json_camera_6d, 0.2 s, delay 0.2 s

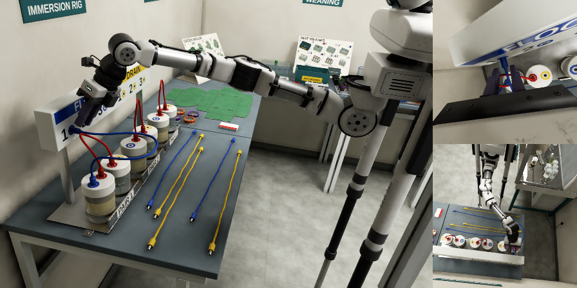R -356 -62 849, -57 77 28, 23 -18 96, 23. Camera 668, 8 -87 -48
{"arm": {"position": [-0.356, -0.062, 0.849], "rotation": [-0.791, -0.607, 0.080, 0.233, -0.178, 0.956], "gripper": 0.023}}

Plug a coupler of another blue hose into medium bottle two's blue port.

{"arm": {"position": [-0.285, -0.080, 0.819], "rotation": [-0.583, -0.542, 0.605, 0.623, 0.180, 0.761], "gripper": 0.023}}
